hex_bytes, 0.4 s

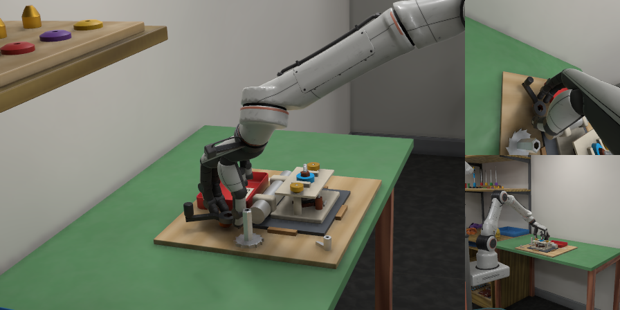R -48 616 1353, 3 100 6, -54 -4 84, 49, tips 21 31 177, 34 101 178, 9 101 178, -14 60 85, -32 59 76. Base. Camera 659, -2 34 94, 100 6 0

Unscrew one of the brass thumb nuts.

7FE80B78E800800800A2C8008008008008008008008008008017EE82F8167EE850800800800
